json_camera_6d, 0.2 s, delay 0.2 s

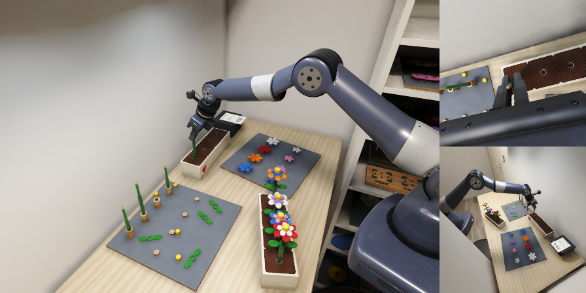R -101 -39 1028, -39 62 67, 42 -53 74, 7. Base. Camera 733, -1 -82 -57
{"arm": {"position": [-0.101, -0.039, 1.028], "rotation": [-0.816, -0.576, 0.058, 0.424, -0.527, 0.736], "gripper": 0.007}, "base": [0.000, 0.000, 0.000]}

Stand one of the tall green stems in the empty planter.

{"arm": {"position": [-0.101, -0.029, 1.034], "rotation": [-0.814, -0.578, 0.060, 0.425, -0.521, 0.740], "gripper": 0.000}, "base": [0.000, 0.000, 0.001]}
